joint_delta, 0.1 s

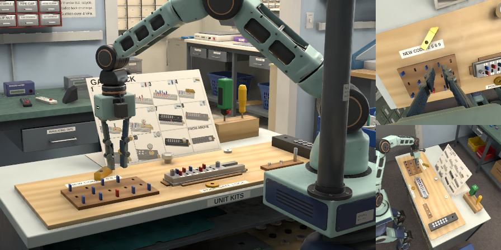R joints -51 42 -17 81 13 60 30, 472 368 964, -1 -1 -100, 1 -100 1, 24. Torso joints 376. Base. Camera -841 912 1395, 84 -49 -23, -50 -86 0

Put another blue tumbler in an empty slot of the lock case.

R494546509431504518524500 B500500500
